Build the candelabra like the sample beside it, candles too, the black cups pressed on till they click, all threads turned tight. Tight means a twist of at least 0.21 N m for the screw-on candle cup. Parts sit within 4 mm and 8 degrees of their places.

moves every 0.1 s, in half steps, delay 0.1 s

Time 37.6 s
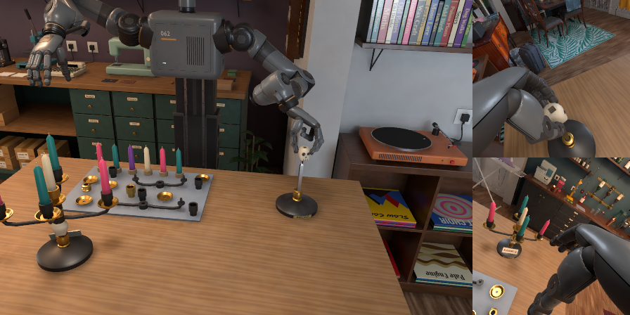C526 R368574526512598484483486402096t517487622i529606623m506607625r482607621e333520642 L561618514497594467400500507030t517479624i525433624m506431624r486458557e569592615

L502506501
L501504498
L499502496
hold
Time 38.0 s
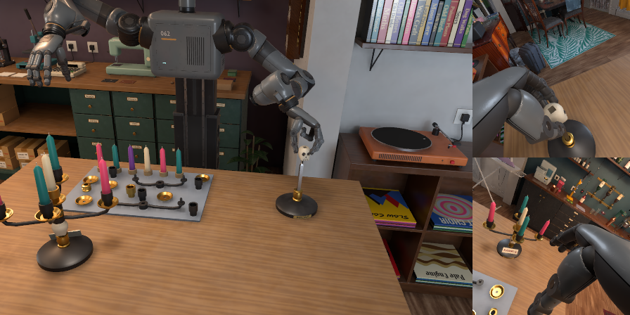C526 R368574526512598484483486402096t517487622i529606623m506607625r482607621e333520642 L561618513497594467400500507030t517479624i525433624m506431624r486458557e568592614

L498502499
L496500501
L496500499
L496498499
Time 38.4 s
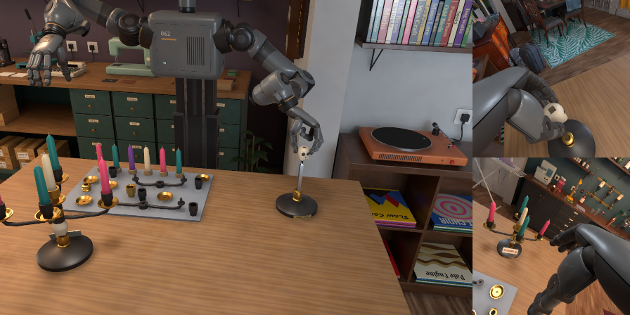C526 R368574526512598484483486402096t517487622i529606623m506607625r482607621e333520642 L561618513497594467400499507030t517479624i525433624m506431624r486458557e568592614

L497498501
L499500502
L502504501
L502506501
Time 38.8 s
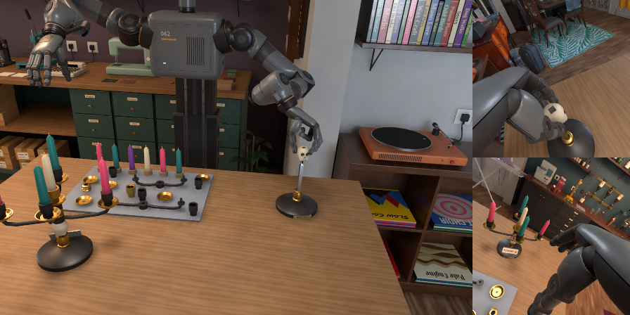C526 R368574526512598484483486402096t517487622i529606623m506607625r482607621e333520642 L560619513497594467400500507030t517479624i525433624m506431624r486458557e568593614

L500506500
L500506500
L500506500
L499508502
